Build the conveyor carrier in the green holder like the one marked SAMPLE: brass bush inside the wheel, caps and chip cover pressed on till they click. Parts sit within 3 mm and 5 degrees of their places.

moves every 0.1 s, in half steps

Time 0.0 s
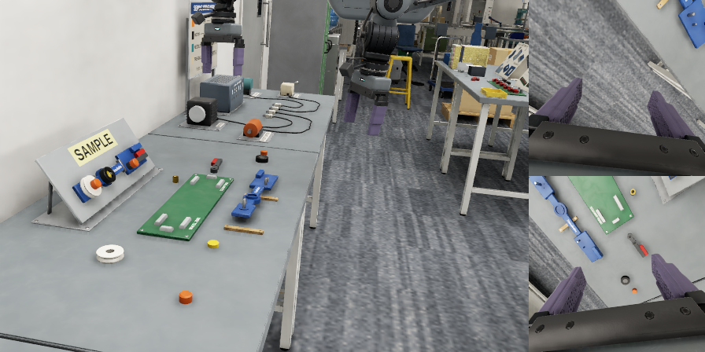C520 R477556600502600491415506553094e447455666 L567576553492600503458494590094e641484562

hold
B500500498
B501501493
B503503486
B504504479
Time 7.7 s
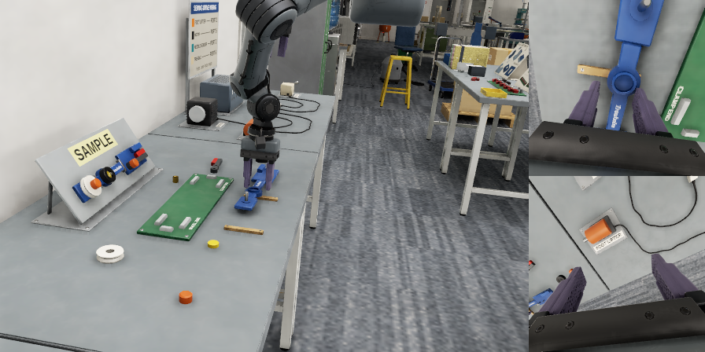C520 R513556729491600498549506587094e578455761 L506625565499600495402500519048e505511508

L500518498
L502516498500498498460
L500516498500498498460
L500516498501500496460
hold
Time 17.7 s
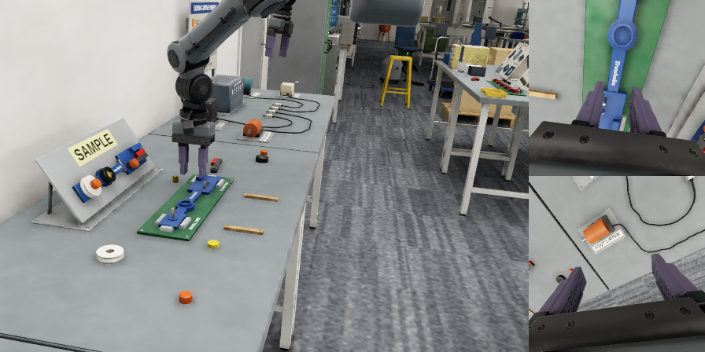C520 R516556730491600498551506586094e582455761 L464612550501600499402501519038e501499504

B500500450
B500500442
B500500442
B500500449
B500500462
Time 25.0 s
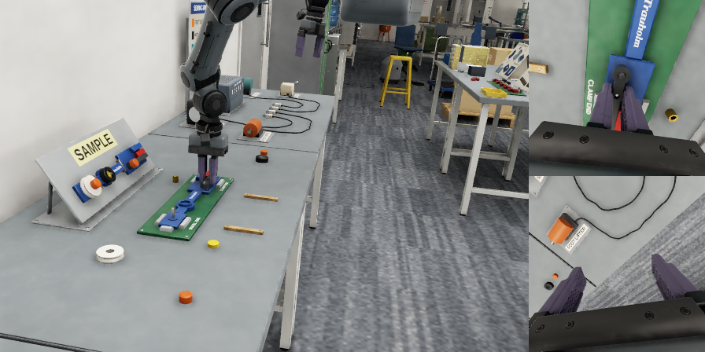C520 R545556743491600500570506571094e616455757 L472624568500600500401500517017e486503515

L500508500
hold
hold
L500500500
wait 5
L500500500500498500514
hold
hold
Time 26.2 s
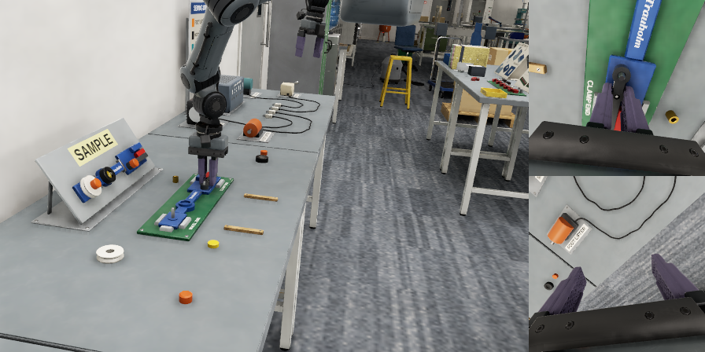C520 R545556743491600500570506571094e616455757 L472625568500600500401500516017e486504515

hold
hold
hold
L500490500
L500474498
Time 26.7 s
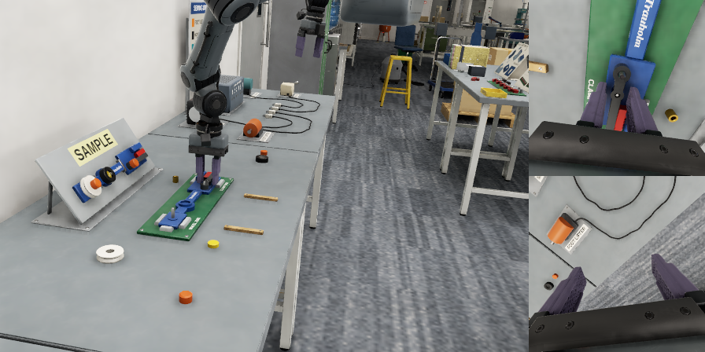C520 R545556744491600500570506571094e616455757 L473623568500600500401500516031e486503515

L493456503497506504500
L483440515493516507500
L470446529488528512509
L456470540479542516500
L449488545472550519500
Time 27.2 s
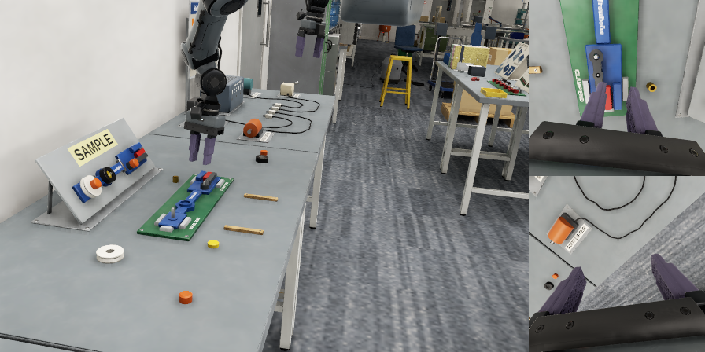C520 R545556743491600500570506571094e616455757 L465611574488599489410494542038e482500519

L446494549468550518500e450512600
L447502543466548516500e457514606
L446514537469542512500e469516598
L457526520478530508500
L473530503489514504500
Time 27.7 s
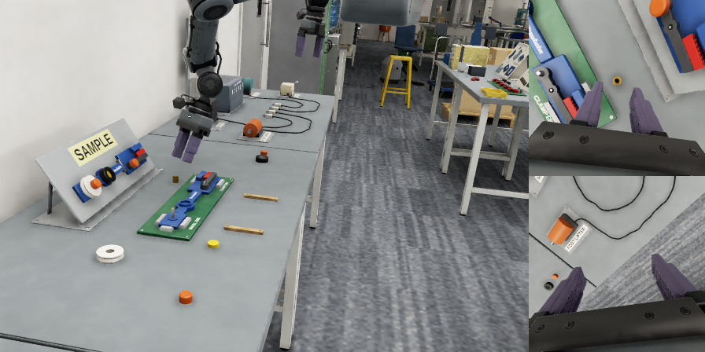C520 R545556744491600500570506571094e616455757 L452614583470592473431499572040e473504544

L489526494
L497512495
hold
hold
L497510495
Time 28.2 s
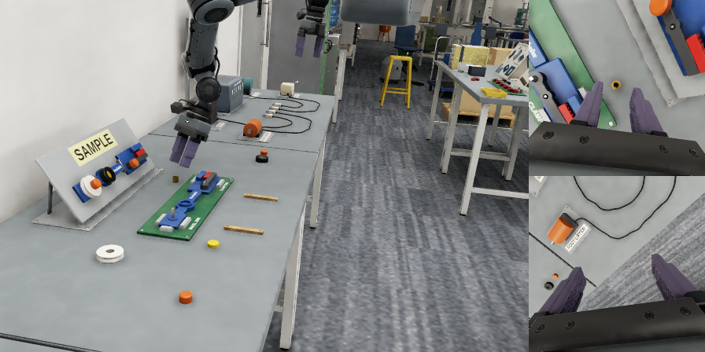C520 R545556743491600500570506571094e616455757 L450617582469591472432500573040e473506545

L491522492
L488536488
L486542487
L490536490
L493524495
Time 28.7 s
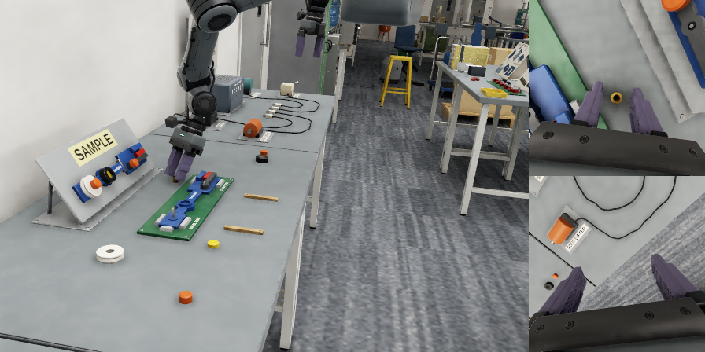C520 R545556743491600500570506571094e616455757 L447626579470591472432500573040e474510546

L494510497
L498502498
hold
L500500500500500500460
hold
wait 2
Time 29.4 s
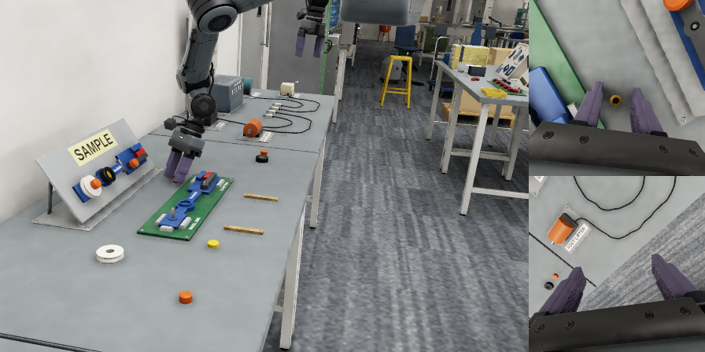C520 R545556743491600500570506571094e616455757 L447628579470591472432500573039e475510546

hold
hold
hold
hold
L500498500
L500482500
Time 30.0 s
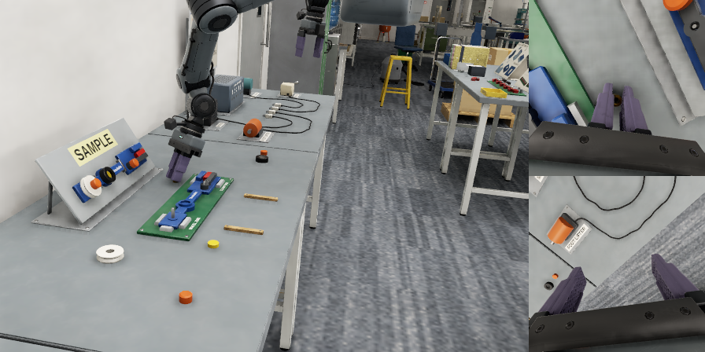C520 R545556744491600500570506571094e616455757 L447627579470591472432500573015e475510546

L500460498
L502436490
L502426478500498500500e495454460
L508444447500496500500e504458446
L513468419498492500500
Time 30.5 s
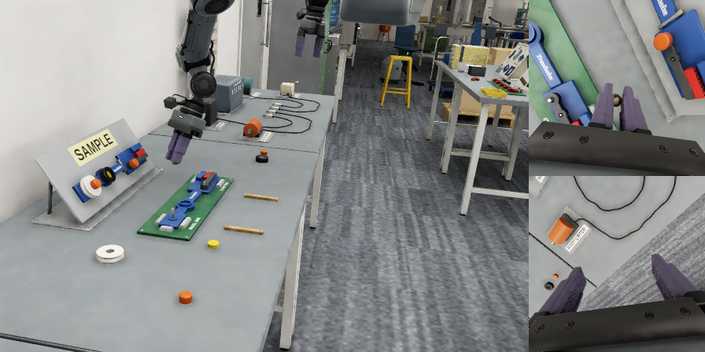C520 R545556744491600500570506571094e616455757 L448612571470591471430499572015e474501536

L518488406500490500500
L516496403500492500500
L517500401500492500500
L517502401500490500500
L517500401500492500500
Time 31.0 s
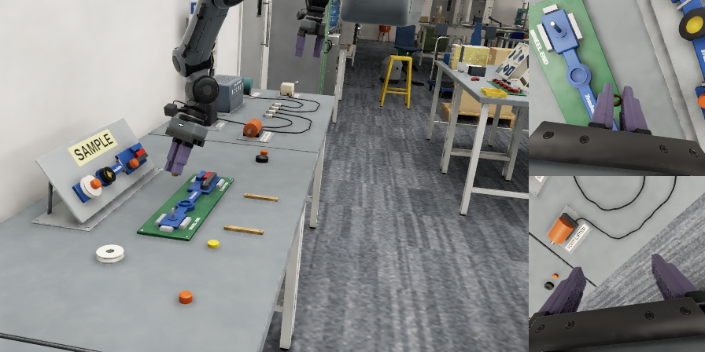C520 R545556743491600500570506571094e616455757 L453611543473591469424500565015e484495514

L514500403500492500500
L517500401500492500500e548474442
L517500401500492500500
L514498403500490500500
L516502407500490500500
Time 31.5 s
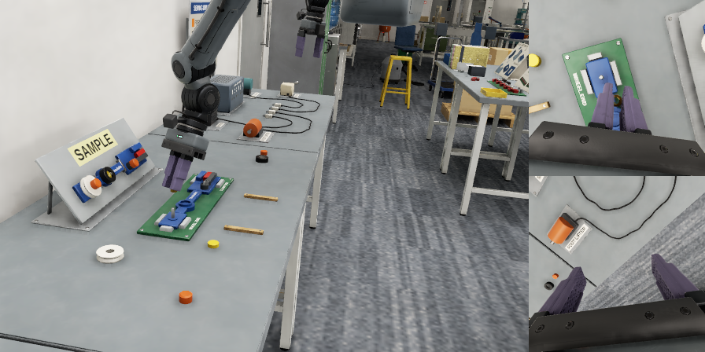C520 R545556743491600500570506571094e616456757 L457610516476591466419500558015e498489498

L513516433
L507526463500498500500
L502522488
L498514498
hold
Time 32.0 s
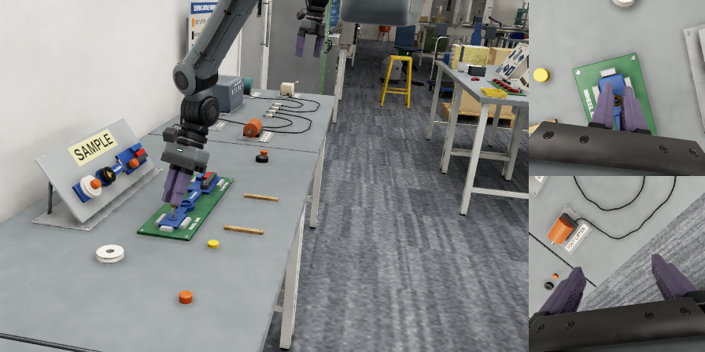C520 R545556744491600500570506571094e616455757 L459615509476591466418500557015e501489496

hold
hold
L500502500
L498504500
L498504500
L500506500
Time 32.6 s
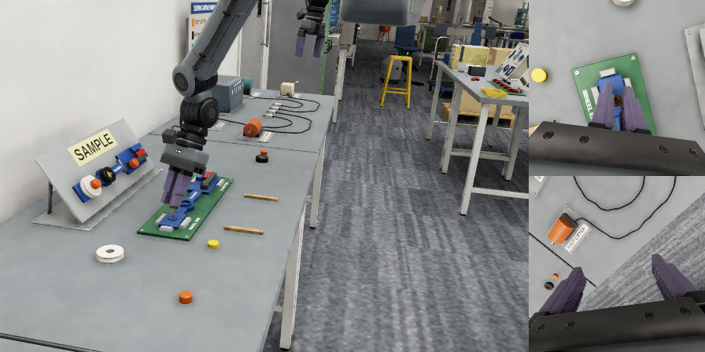C520 R545556744491600500570506571094e616455757 L458616509476591466418500557015e501490496

L500508500
L500508500
L500510500
L500512500
L500510502
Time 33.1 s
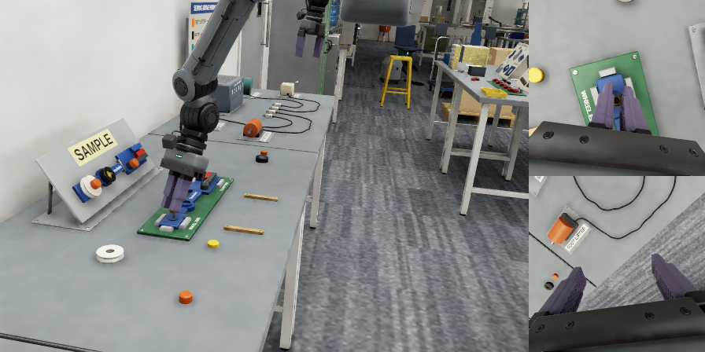C520 R545556743491600500570506571094e616455757 L458619508476591466418500557015e499491497

L500510500
L500512500
L502510500
L500510500
L500510500
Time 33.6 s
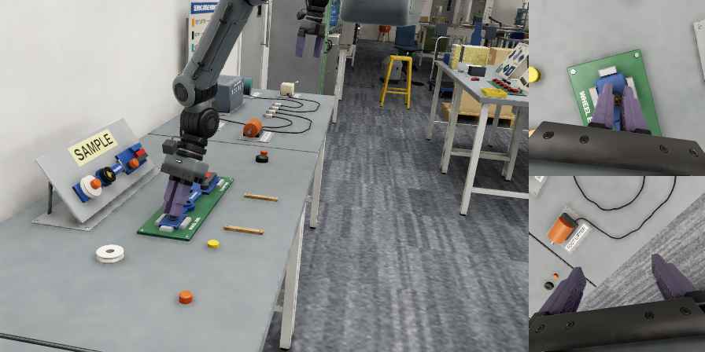C520 R545556743491600500570506571094e616455757 L458622509476591466418500557015e498493499

L500508500
L500504500
hold
hold
L500500500
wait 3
L500500500500500500514
hold
hold
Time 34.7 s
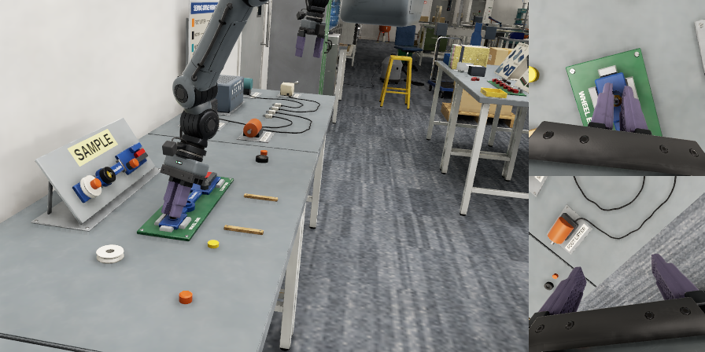C520 R545556743491600500570506571094e616455757 L458623509476591466418500557022e498493499

hold
hold
hold
L500492500
L500474500
L496456491500500500540
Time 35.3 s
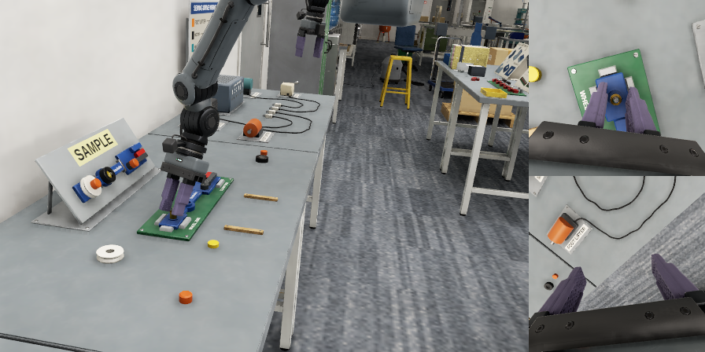C520 R545556744491600500570506571094e616455757 L459620509476591466418500557029e499492498

L483446470500502500540
L469450447500502502540
L459472425498504502540
L452492411498506502536
L450500409500506500500
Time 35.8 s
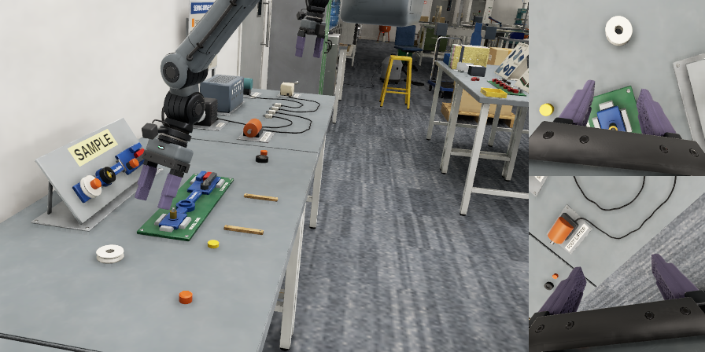C520 R545556743491600500570506571094e616456757 L449610493474590466420500560068e506487492

L452504411500506500500
L454514420498504502500
L461524436498504502500
L475532461
L487530481e473518523
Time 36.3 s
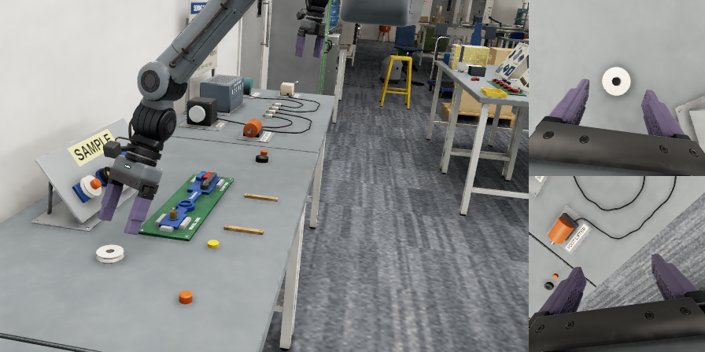C520 R545556743491600500570506571094e616455757 L438615473473590466422500563076e502491496

L495516495
hold
hold
hold
hold
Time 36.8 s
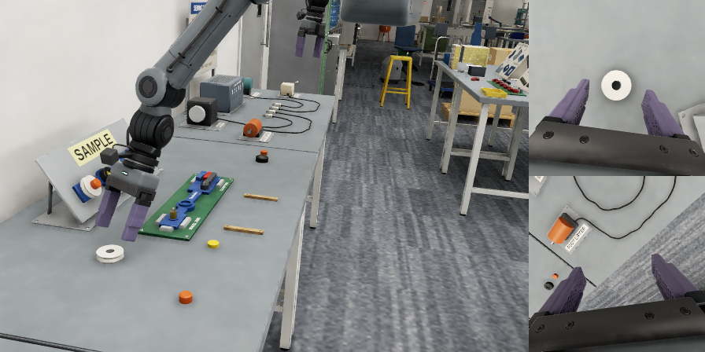C520 R545556743491600500570506571094e616455757 L438617472473590466422500563076e500492497

L497512495
L494524491
L488536486e490536520
L487542481e485546528
L490536486
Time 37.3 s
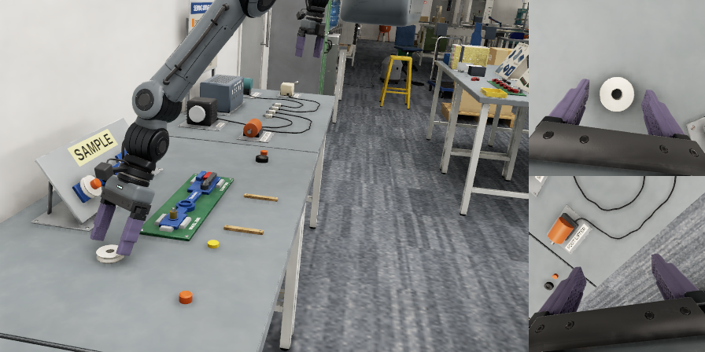C520 R545556743491600500570506571094e616455757 L436625469473590466422500563076e496500502

L491524494
L497512495
hold
hold
L498500498500500500460
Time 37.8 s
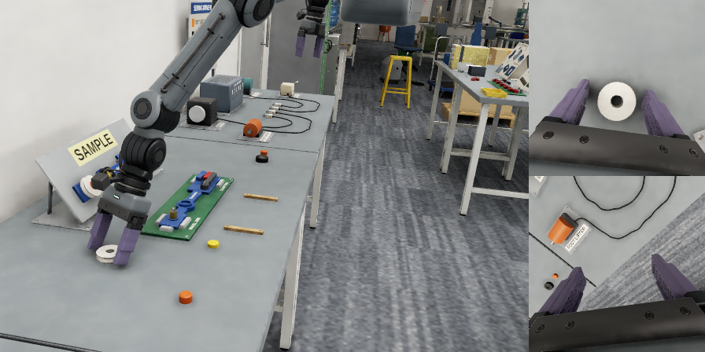C520 R545556743491600500570506571094e616455757 L435628468473590466422500563076e495503505

L500500500500500500460
L500500502500500500460
hold
hold
L500500500500500500460
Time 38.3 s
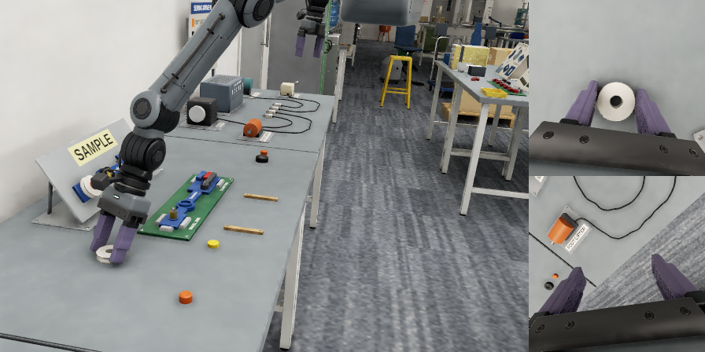C520 R545556743491600500570506571094e616455757 L434628468473590466422500563051e495503505

L500500500500500500490
L500500500500500500490
L500488500500500500490
L500470500
L504448501
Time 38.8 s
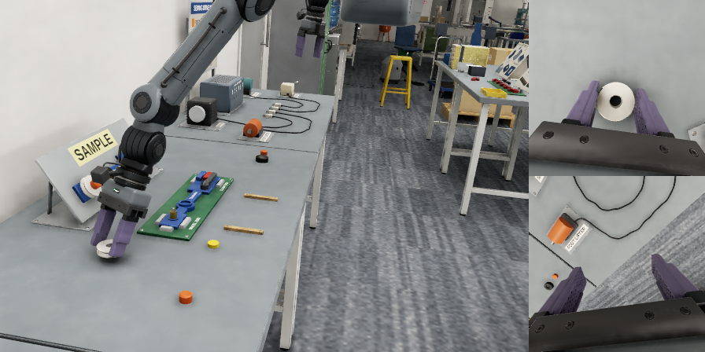C520 R545556744491600500570506571094e616455757 L435625468473590466422500563051e496501503

L508426512500498500500
L520430532500494500500
L535458560500492500500
L546482580502490500500
L551494587502488498500
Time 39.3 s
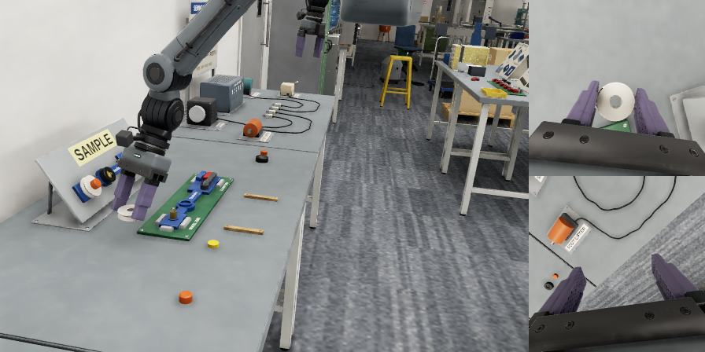C520 R545556744491600500570506571094e616455757 L442611480474590465419499558051e505488493

L551498585500488498500
L553500585500488500500
L553502585500488500500
L549506583500488498500
L537518564500490498500
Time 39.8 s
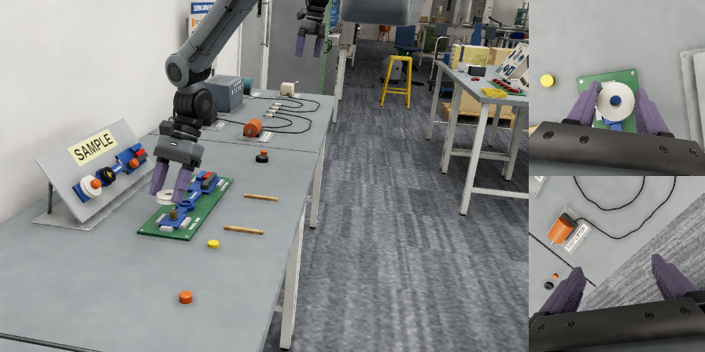C520 R545556744491600500570506571094e616455757 L457611506479590462412499548051e503489494

L516534532e468518527
L507536507
L500522500500500500500
L500510498
L500504500
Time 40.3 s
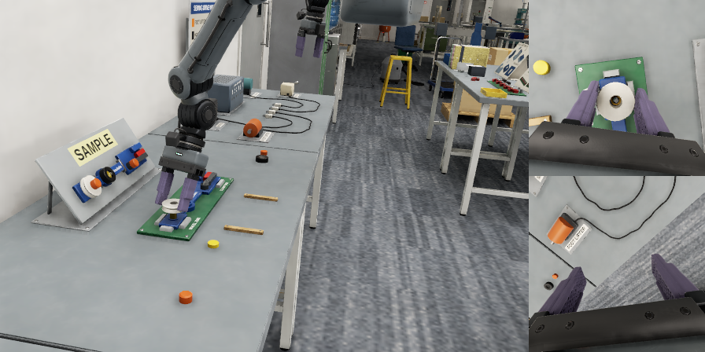C520 R545556743491600500570506571094e616455757 L459618508480590462411500546051e498492498

hold
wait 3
L498502502
L498504502
L500506502
L500508500
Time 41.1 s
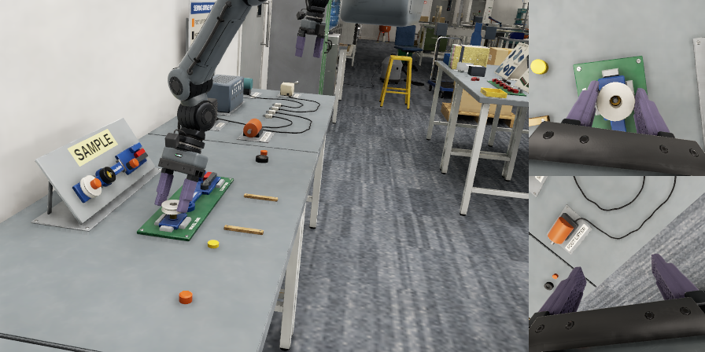C520 R545556744491600500570506571094e616455757 L458618508480590462411500546051e498493499

L500508500
L500508500
L500508500
L500510500
L500510500
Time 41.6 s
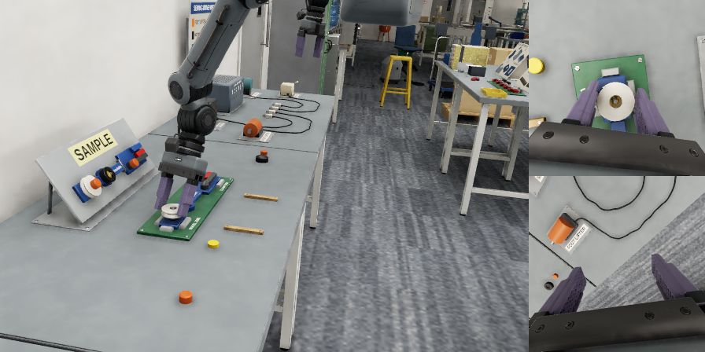C520 R545556743491600500570506571094e616455757 L458621508480590462411500546051e497495500

L500508500
L500508500
L500506500
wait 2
L500500500500500500514
hold
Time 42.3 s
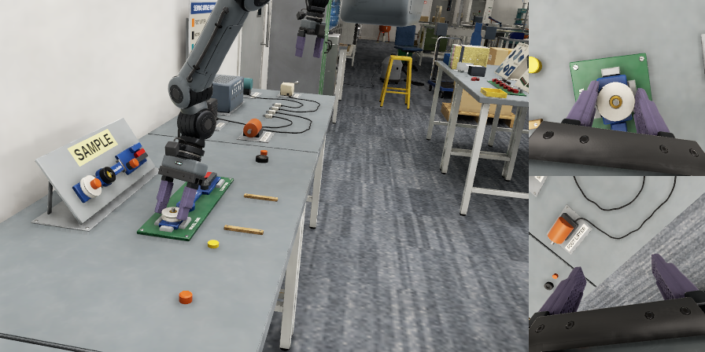C520 R545556743491600500570506571094e616455757 L458623508480590462411500546051e496496501

hold
hold
hold
hold
L500498500
L500480500
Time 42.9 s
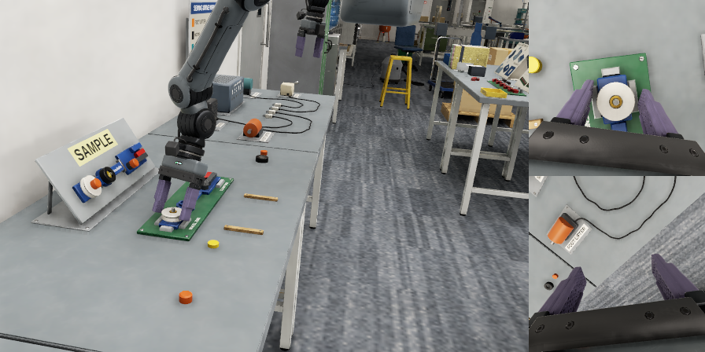C520 R545556744491600500570506571094e616455757 L459622508480590462411500546065e496496501

L501458496500498500500
L506444477502492500500
L513444454502484500482
L519464430502474498500
L524490415504466499500
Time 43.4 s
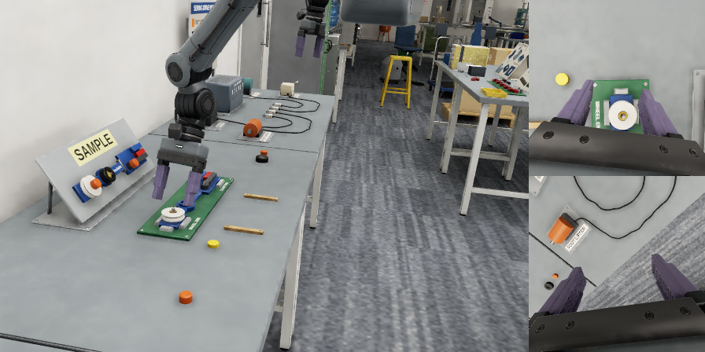C520 R545556743491600500570506571094e616456757 L462610496486591461405499532065e505488493

L525500409504464499500
L526502407502466498500
L525500409502466498500
L525500409500464498500
L526500407498464500500
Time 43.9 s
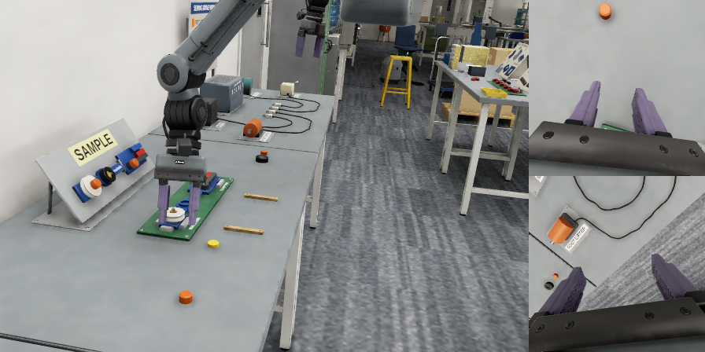C520 R545556743491600500570506571094e616455757 L469611470501592460400500498047e510486489

L525500409498464500500
L528500408498464500500
L525502411496466499500
L524510417496470499500
L522520427496476499500
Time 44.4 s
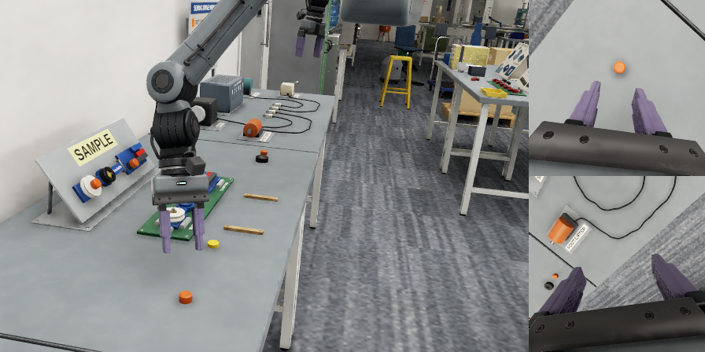C520 R545556743491600500570506571094e616455757 L476612448513591460405500468047e509489491

L516530446496486499500
L510532471498494500500
L504520491e485516513
hold
L498500500
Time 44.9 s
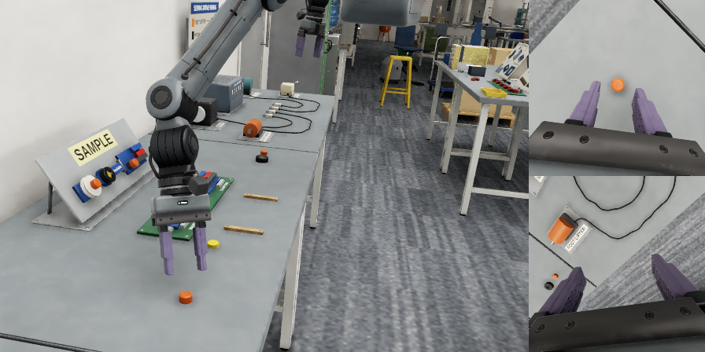C520 R545556744491600500570506571094e616456757 L478617440516590460408500462047e504495495

hold
L500502500
L501510496
L504520489
L505534483
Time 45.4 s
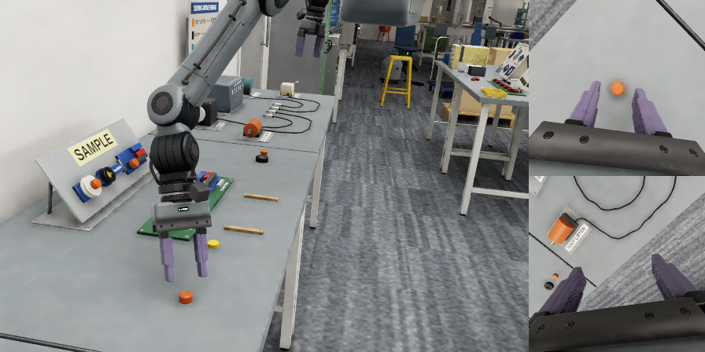C520 R545556743491600500570506571094e616456757 L479620439516590460408500462047e503498496

L506542479
L505536485
L504524491
L501512494
hold
